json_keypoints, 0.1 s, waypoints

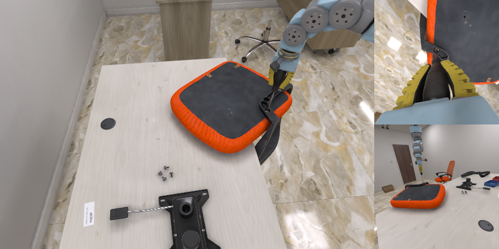R 794 -65 246, 0 0 -100, 99 -12 0, 17. Base. Camera 839 695 854, 26 -57 -78, -92 -39 -2
{"arm": {"points": [794.0, -64.4, 366.2, 775.6, -62.7, 246.1, 812.6, -67.2, 246.2]}, "base": [0.0, 0.0, 0.000]}

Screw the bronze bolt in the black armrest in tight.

{"arm": {"points": [793.5, -64.7, 366.0, 781.7, -63.7, 245.9, 805.9, -66.5, 246.0]}, "base": [-0.2, -0.2, 0.000]}
